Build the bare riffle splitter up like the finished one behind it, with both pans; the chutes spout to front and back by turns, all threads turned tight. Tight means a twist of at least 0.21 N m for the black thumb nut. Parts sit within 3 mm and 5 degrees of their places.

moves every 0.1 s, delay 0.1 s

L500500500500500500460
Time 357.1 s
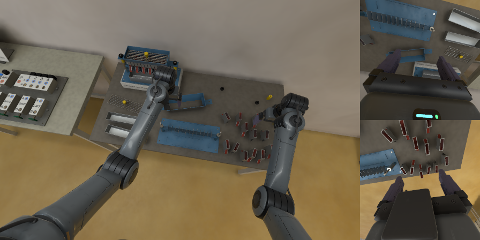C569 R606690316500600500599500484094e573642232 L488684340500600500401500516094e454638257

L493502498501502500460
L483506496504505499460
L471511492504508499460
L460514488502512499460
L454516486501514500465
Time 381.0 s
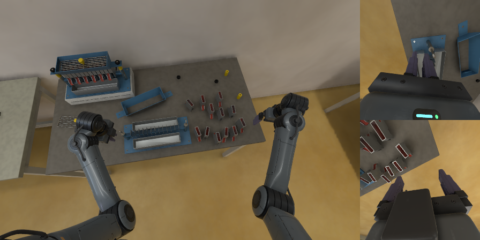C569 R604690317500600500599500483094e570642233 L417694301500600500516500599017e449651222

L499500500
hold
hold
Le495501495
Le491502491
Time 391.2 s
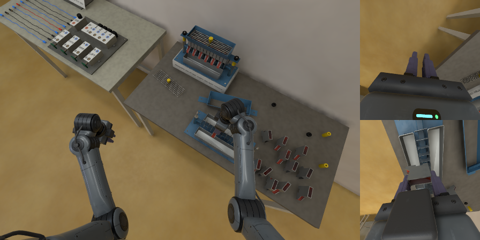C569 R545694320501600499556500583054e550643234 L415693302500600500517500599017e443651218

R473503530
R482510519
R491514509
R497511503
hold
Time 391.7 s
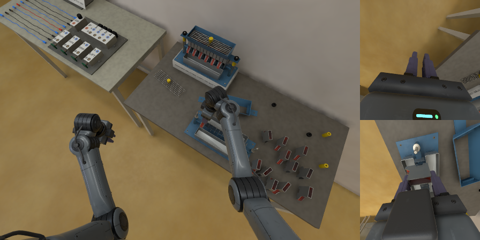C569 R534699331501600500556500583054e550637244 L416693302500600500517500599017e443651218

hold
hold
hold
R500502500
R500504500
R501506500
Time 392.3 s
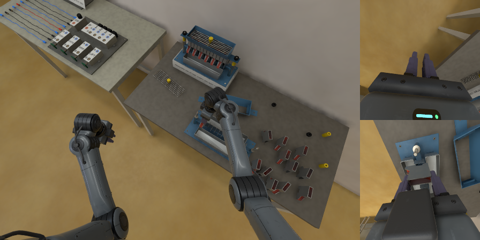C569 R534700331500600500556500583054e550637244 L416693302500600500517500599017e443651218

R501510500
R500515500
R500517500
R500516500
R500512500
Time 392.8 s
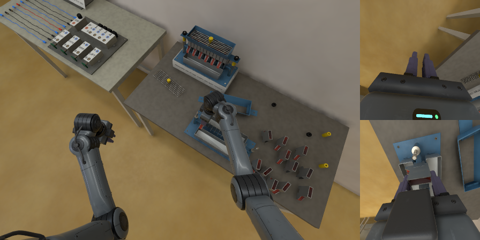C569 R534708331500600500556500583054e552636245 L416693302500600500517500599017e443651218

R500509500
hold
R500501500
hold
hold
R500500500500500500510
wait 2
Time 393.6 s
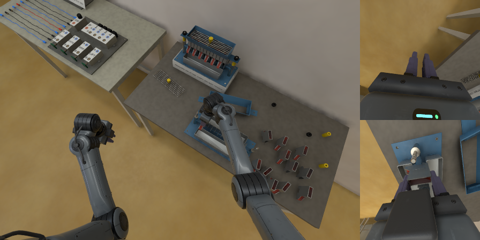C569 R535710331500600500556500583054e552636246 L416693302500600500517500599017e443651218

hold
hold
hold
R500498500
R500488500
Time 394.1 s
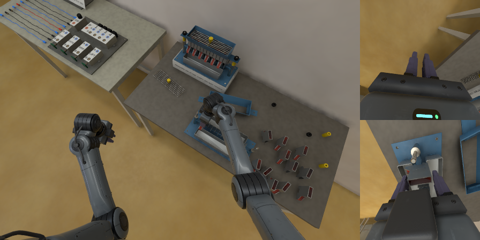C569 R535710331500600500556500583064e552636246 L416693302500600500517500599017e443651218

R501477499500500500504
R505473495
R511476488
R523485478
R533494468
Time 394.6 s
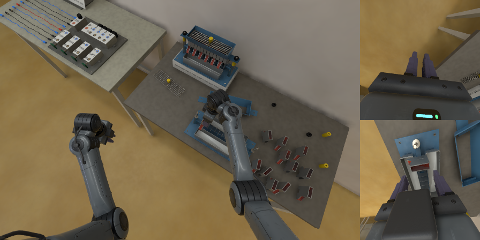C569 R540698326500600501556499583068e551641238 L415693302500600500517500599017e443651218

R538498462
R539498461
R540498462499499500500
R540498462
R539498462
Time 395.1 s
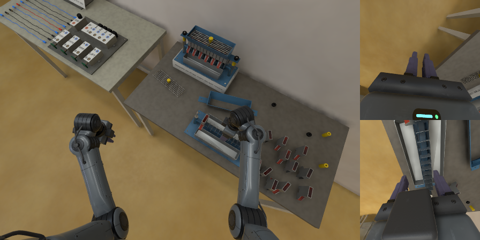C569 R561696305500600500555500584068e549648218 L416693302500600500517500599017e443651218

R539498461
R540498461
R540498462
R539498462
R539500462
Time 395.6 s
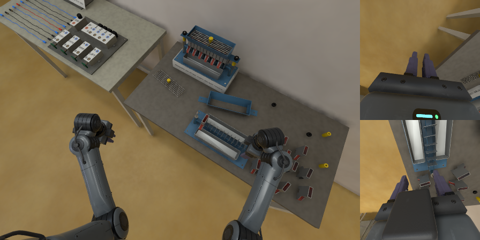C569 R581695286500600500555500584068e545650208 L416693302500600500517500599017e443651218

R538504463
R536509465500499500500
R536515465
R536520465
R536521464
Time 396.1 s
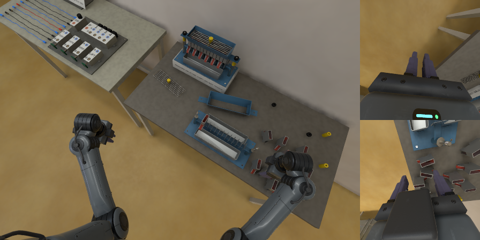C569 R601700265499600500554500584068e542650203 L415693302500600500517500599017e443651218

R536521465
R532523469
R528524473
R518524483
R508522492
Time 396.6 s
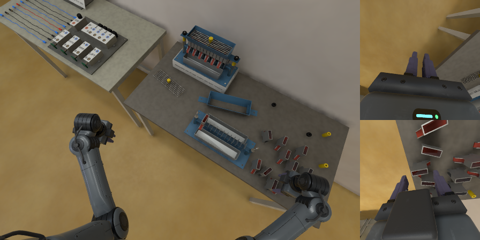C569 R619714248499600500554500584068e551651196 L416693302500600500517500599017e443651218

R502514498
hold
hold
hold
R499510500
R500520500500499500500
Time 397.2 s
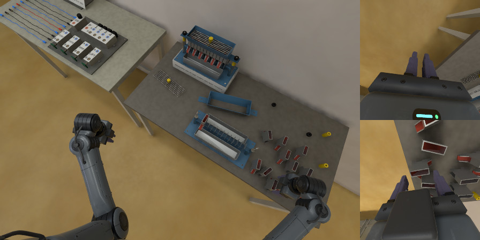C569 R619718247500600500554500584068e554651192 L416693302500600500517500599017e443651218

R501523499
R500521500
R500512500
R500504500
hold
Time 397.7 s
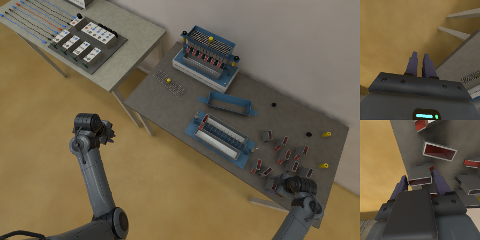C569 R619728247500600500553500585068e560651188 L415693302500600500517500599017e443651218

R500500500500500500481
hold
hold
hold
hold
hold
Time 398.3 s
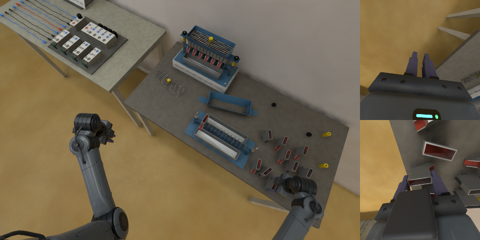C569 R620728247500600500553500585053e560651188 L416693302500600500517500599017e443651218

R499499500
R499489500
R500475500
R500461501
R498453503
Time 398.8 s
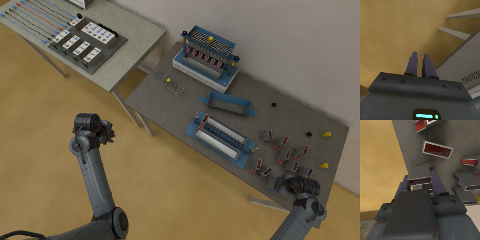C569 R619720247500600500553500585054e553651193 L416693302500600500517500599017e443651218

R490458508
R480468515
R469479524
R462487531500501500500
R459491534
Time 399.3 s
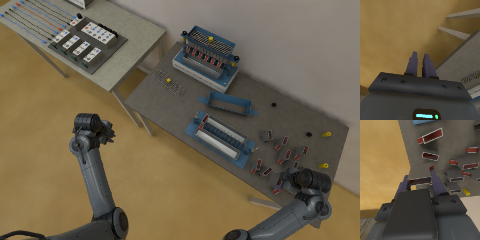C569 R609702256500600500554500584054e542650201 L416693302500600500517500599017e443651218

R458491534
R458491535
R459491536
R460493536
R460494536
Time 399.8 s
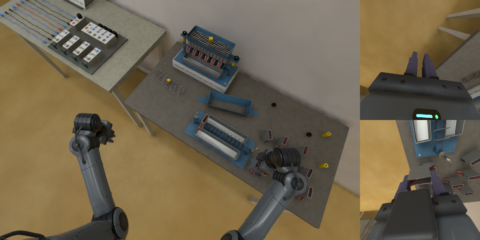C569 R588698273500600500554500584054e541650201 L416693302500600500517500599017e443651218

R460496537500501500500
R460497538
R462497538
R462497539
R464497541
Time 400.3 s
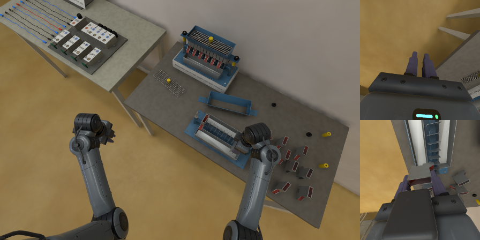C569 R564696296501600499555500583054e547650213 L416693302500600500517500599017e443651218

R465497542
R466497543
R467498542
R471499540501501501500
R475502535
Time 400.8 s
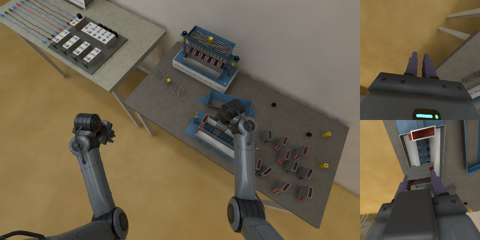C569 R545695319501600499555500583054e550643234 L416693302500600500517500599017e443651218

R484509523
R492514511
R498511503
R500504501
R500500501500500500500
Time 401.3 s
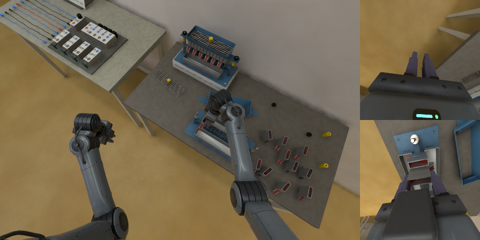C569 R539699328500600500556500583054e552639240 L416693302500600500517500599017e443651218

R499500500
hold
R499501499
R499502500
R500504500
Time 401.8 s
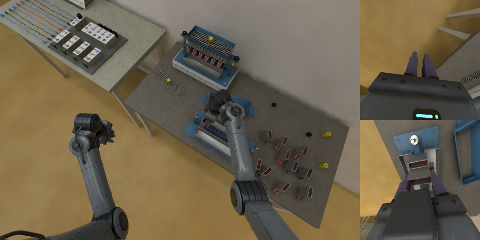C569 R539699328500600500556500583054e551639241 L416693302500600500517500599017e443651218

R500506500
R500511500
R500515500
R500516500
R500516500
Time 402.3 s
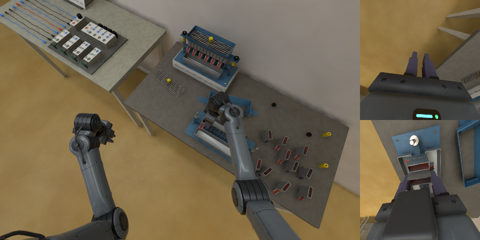C569 R539705328500600500556500583054e553639241 L416693302500600500517500599017e443651218

R501513501
R501509501
hold
hold
R499501499
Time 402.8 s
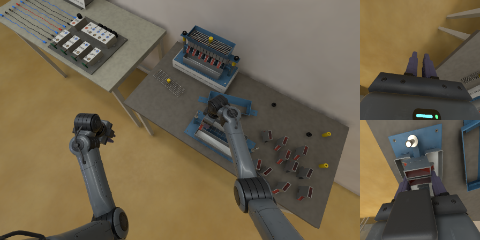C569 R539710328500600500556500583054e554638242 L416693302500600500517500599017e443651218

hold
R499501499500500500510
hold
hold
hold
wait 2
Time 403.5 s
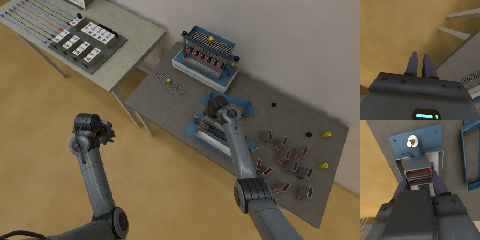C569 R539711328500600500556500583064e554638242 L416693302500600500517500599017e443651218

R500497501
R500488501
R500478500500500500504
R504474495
R509476489500499500500
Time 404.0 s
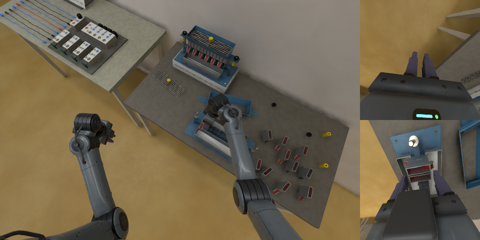C569 R539705328500600500556500583068e553639241 L416693302500600500517500599017e443651218

R517486478499498500500
R524496469499497500500
R530502462500496500500
R533504459500496500500
R534504459499497500500
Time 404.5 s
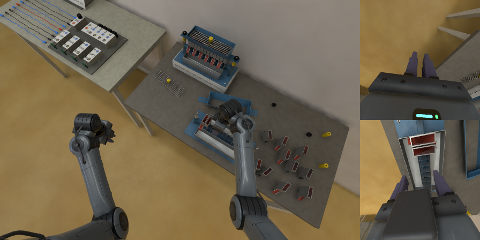C569 R549699315500600500552500585068e551646227 L416693302500600500517500599017e443651218

R533504461499497500500
R534503461500497499500
R535503461500496499500
R536503462499496500500
R536503464499497500500
